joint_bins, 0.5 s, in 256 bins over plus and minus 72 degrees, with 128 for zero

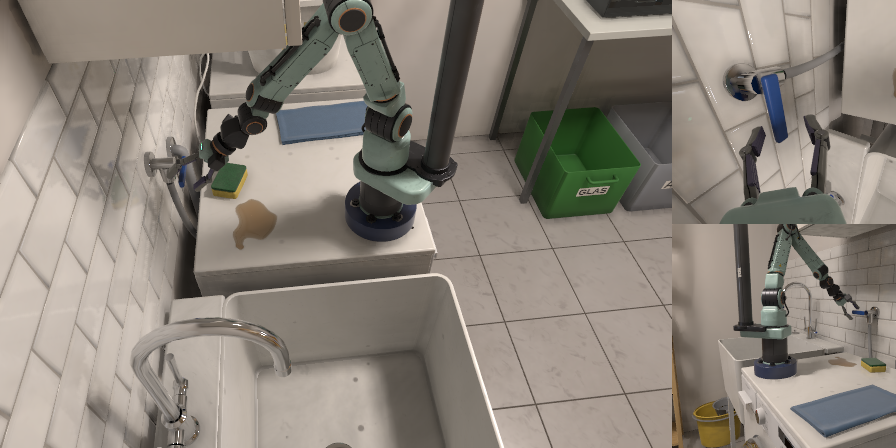R joints -1 19 -42 135 -5 -17 -85, 322 -261 511, 53 -52 -67, -55 40 -74, 51. Camera 700 427 1215, -51 -41 -76, -62 78 0

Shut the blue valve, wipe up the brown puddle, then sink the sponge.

173 138 114 125 66 157 105 204
